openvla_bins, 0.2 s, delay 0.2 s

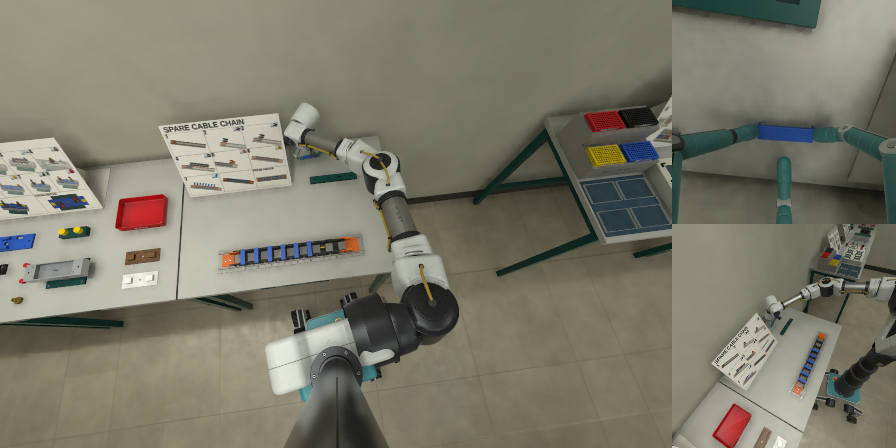R -117 -311 1274, -5 16 98, -96 -26 -1, 46, tips 0 -36 199, 29 23 199, -13 8 195. Base. Camera 1095, 0 -36 -93

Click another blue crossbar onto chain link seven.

130 129 103 128 134 145 46 128 128 128 128 127 128 128 128 128 128 128 128
